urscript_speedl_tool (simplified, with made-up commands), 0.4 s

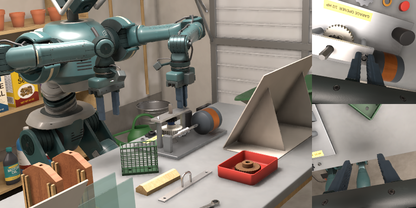R -171 462 1541, 1 100 0, -62 1 -78, 52. L 62 496 1722, 1 100 1, 60 -1 80, 12. Base. Camera 625, -2 27 96, 100 6 0

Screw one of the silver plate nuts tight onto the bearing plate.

right: speedl(in_tool([0.000, 0.000, 0.000, 0.00, 0.00, 0.00]), a=5)
right: rq_move(134)
left: speedl(in_tool([0.000, 0.000, 0.000, 0.00, 0.01, 1.26]), a=5)
left: rq_move(192)
set_base([0.000, 0.000, 0.000])
